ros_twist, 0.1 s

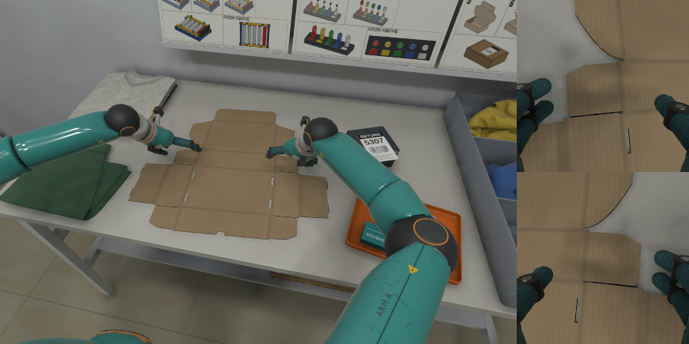R 721 -176 854, 45 29 -84, 22 -95 -21, 96, tips 0 -57 146, 12 56 147, -12 56 147. L 693 147 856, 51 -20 -84, -3 -98 22, 97, tips 0 59 146, 12 -56 147, -12 -56 147. Base. Camera 125 -212 1477, 64 14 -76, 20 -98 -1

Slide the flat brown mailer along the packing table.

right_twist: {linear: {x: 0.005, y: 0.007, z: -0.067}, angular: {x: 0.00, y: 0.00, z: 0.00}}
right_gripper: {position: 0.097}
right_thumb: {thumb_x: 0.000, thumb_y: 0.000, thumb_z: 0.000}
right_index: {index_x: 0.000, index_y: 0.000, index_z: 0.000}
right_middle: {middle_x: 0.000, middle_y: 0.000, middle_z: 0.000}
left_twist: {linear: {x: -0.001, y: -0.008, z: -0.069}, angular: {x: 0.00, y: 0.00, z: 0.00}}
left_gripper: {position: 0.098}
left_thumb: {thumb_x: 0.000, thumb_y: 0.000, thumb_z: 0.000}
left_index: {index_x: 0.000, index_y: 0.000, index_z: 0.000}
left_middle: {middle_x: 0.000, middle_y: 0.000, middle_z: 0.000}
cmd_vel: {linear: {x: 0.000, y: 0.000}, angular: {z: 0.00}}
